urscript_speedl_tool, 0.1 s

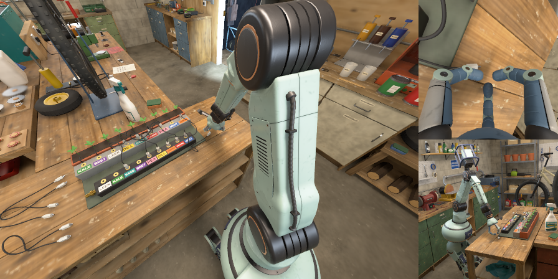R 19 573 556, -14 87 48, 82 -17 55, 19, tips 0 -18 132, 15 8 132, -15 8 132. Base. Camera 1510, 0 78 63, 100 0 0

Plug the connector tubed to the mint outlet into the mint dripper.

speedl(in_tool([0.006, -0.032, 0.005, 0.59, -0.18, -0.83]), a=5)
rq_move(218)
set_thumb([0.000, 0.000, 0.000])
set_index([0.000, 0.000, 0.000])
set_middle([0.000, 0.000, 0.000])
set_base([0.000, 0.000, 0.00])
